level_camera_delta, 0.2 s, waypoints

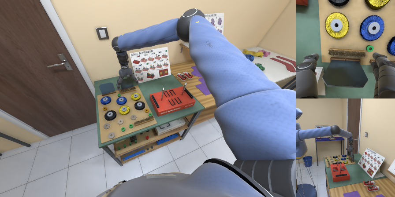R -184 600 723, -1 100 0, -93 -1 -38, 152, tips 0 -92 177, 15 90 178, -15 90 178. Head -12 47. Camera 1452, 0 73 68, 100 0 0

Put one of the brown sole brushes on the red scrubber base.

R499510499500500500500t500500500i500500500m500500500
